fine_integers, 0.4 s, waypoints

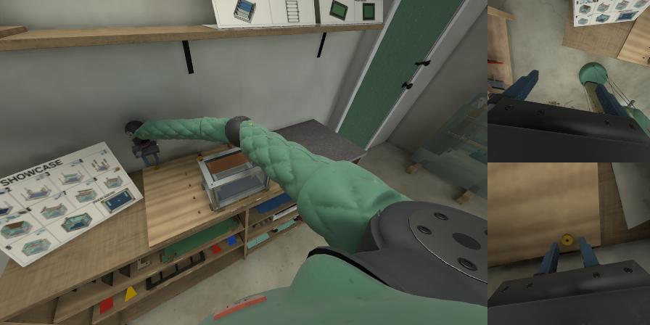R 930 117 915, 0 1 -100, -1 100 1, 38. L 495 602 1434, 0 0 -100, 0 -100 0, 110. Base. Head -27 43. Camera 137 -30 1534, 64 -33 -69, -45 -89 1
92994,11656,91497,156,-31402,-80,3836,49541,60163,143378,31401,1,-27,11000,0,0,0,-4696,7560

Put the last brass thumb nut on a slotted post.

93591,11195,87884,131,-31412,-73,3837,49575,60198,143350,31396,1,-46,11000,-1,1,-2,-4672,7554
